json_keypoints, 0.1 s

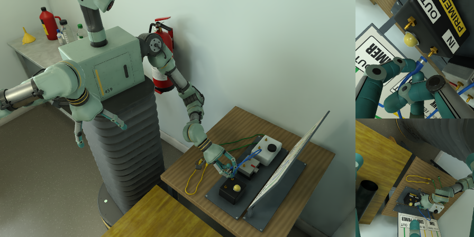R 338 -187 1277, -15 22 -96, -20 95 25, 142, tips 0 -82 147, 71 41 147, -71 41 147. L 587 215 909, 84 18 -51, -53 7 -85, 17, tips 0 -29 102, 10 -1 144, -11 -1 145. Base. Camera 1003 -361 1890, -58 43 -69, 63 78 -4
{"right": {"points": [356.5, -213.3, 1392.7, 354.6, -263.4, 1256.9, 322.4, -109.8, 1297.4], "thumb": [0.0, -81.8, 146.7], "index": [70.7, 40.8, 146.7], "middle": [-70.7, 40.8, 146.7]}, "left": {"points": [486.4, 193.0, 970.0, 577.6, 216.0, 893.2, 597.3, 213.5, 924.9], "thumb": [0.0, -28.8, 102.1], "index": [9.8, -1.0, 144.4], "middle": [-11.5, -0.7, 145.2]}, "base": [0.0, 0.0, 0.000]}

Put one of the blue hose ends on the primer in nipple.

{"right": {"points": [356.7, -212.9, 1392.9, 354.7, -263.3, 1257.2, 322.5, -109.6, 1297.4]}, "left": {"points": [484.6, 192.3, 962.0, 580.3, 217.9, 893.2, 592.1, 215.5, 912.6], "thumb": [0.0, -28.7, 102.1], "index": [-4.9, 0.2, 137.2], "middle": [4.8, 0.2, 137.1]}, "base": [-0.1, -0.2, 0.000]}
